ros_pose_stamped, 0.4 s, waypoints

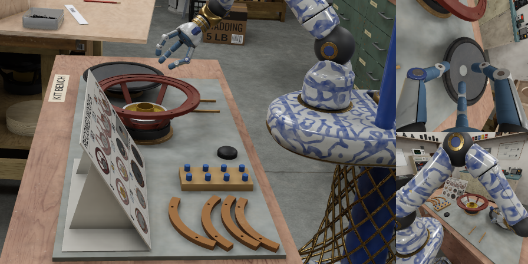R 508 -285 138, 71 37 -60, 66 -65 38, 46, tips 0 -35 147, 25 15 147, -26 15 147. Base. Camera 660 1609 796, -13 -89 -43, -99 11 7
pose: {position: {x: 0.5084, y: -0.2846, z: 0.1379}, orientation: {x: 0.791, y: 0.419, z: 0.445, w: 0.005}}
gripper: {position: 0.0464}
thumb: {thumb_x: 0.0000, thumb_y: -0.0348, thumb_z: 0.1471}
index: {index_x: 0.0249, index_y: 0.0147, index_z: 0.1467}
middle: {middle_x: -0.0258, middle_y: 0.0151, middle_z: 0.1471}
base: {forward: 0.0000, left: 0.0000, turn_left: 0.000}

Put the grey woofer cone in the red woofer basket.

pose: {position: {x: 0.4891, y: -0.3679, z: 0.0952}, orientation: {x: 0.743, y: 0.402, z: 0.535, w: 0.014}}
gripper: {position: 0.0365}
thumb: {thumb_x: 0.0000, thumb_y: -0.0269, thumb_z: 0.1460}
index: {index_x: 0.0222, index_y: 0.0124, index_z: 0.1455}
middle: {middle_x: -0.0217, middle_y: 0.0129, middle_z: 0.1459}
base: {forward: -0.0001, left: -0.0001, turn_left: 0.000}
